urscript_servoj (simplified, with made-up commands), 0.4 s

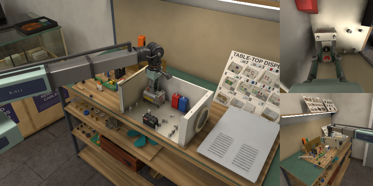R joints 25 90 151 192 0 -90 65, 777 -339 106, 0 0 -100, -100 1 0, 25. Torso joints 701. Base. Camera -33 -926 829, 61 52 -60, 63 -77 -2
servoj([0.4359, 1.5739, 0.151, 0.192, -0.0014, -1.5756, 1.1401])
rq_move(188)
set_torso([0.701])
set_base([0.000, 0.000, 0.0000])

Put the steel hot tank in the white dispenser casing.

servoj([0.4349, 1.5738, 0.150, 0.191, -0.0013, -1.5751, 1.1412])
rq_move(148)
set_base([0.000, 0.000, -0.0001])
